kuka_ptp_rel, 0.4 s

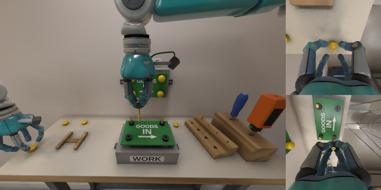R joints 88 21 -77 91 -91 86 128, 400 12 214, -1 0 -100, -75 66 0, 0, tips 0 -7 123, 6 0 123, 0 6 123, -7 0 123. L joints 51 73 -80 96 -100 59 -99, 411 426 38, 1 0 -100, -71 -70 0, 40, tips 0 27 123, 27 0 123, 0 -27 123, -27 0 123. Torso joints 570. Base. Head 0 25. Camera 168 0 347, 91 0 -42, 0 -100 0

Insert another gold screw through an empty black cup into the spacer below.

R: PTP_REL {A1 -0.35, A2 -5.67, A3 -1.53, A4 -4.05, A5 -1.94, A6 -1.67, A7 5.32}
L: GRIP(39.9)
